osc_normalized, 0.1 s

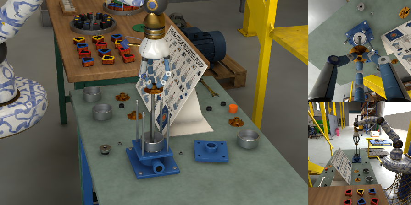R 530 -282 289, 0 0 -100, 87 49 0, 15, tips 0 -15 146, 13 8 147, -13 7 146. Base. Camera 133 -1607 958, 25 85 -47, 96 -28 2

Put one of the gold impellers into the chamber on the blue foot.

[0.001, 0.005, -0.030, 0.000, 0.000, 0.000, 0.99, 0.000, 0.000, 0.000, 0.000, 0.000, 0.000, 0.000, 0.000, 0.000, 0.000, 0.000, 0.000]
